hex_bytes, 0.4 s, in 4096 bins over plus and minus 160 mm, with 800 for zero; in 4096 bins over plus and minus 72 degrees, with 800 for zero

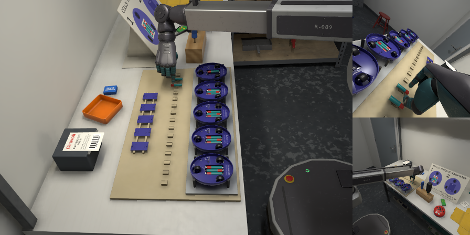R -84 726 979, 1 100 0, -8 0 -100, 8, tips 15 28 122, 15 67 123, 6 36 87, -9 31 79, -18 33 70. Base. Camera 778, -7 69 72, 100 10 0

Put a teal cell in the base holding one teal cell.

8228638BD8067FB807F6A7FF8268008027D47FC80A7FE7FC80A7FE7F77FB806803800800800
